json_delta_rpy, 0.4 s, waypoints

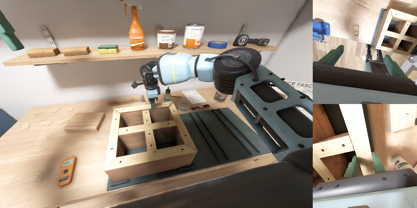R 563 -85 168, 0 -2 -100, 100 0 0, 37. L 391 269 524, 0 0 -100, 0 -100 0, 110. Base. Head -12 40. Camera 108 -17 563, 75 -15 -64, -20 -98 0

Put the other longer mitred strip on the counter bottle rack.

{"right": {"position": {"x": 0.1, "y": 0.3, "z": 5.4}, "rotation": {"roll": -1.2, "pitch": 0.5, "yaw": 0.6}, "grip": 0.24}, "left": {"position": {"x": 0.0, "y": -0.1, "z": 0.4}}, "base": {"forward": -0.1, "left": -0.2, "turn_left": 0.0}}
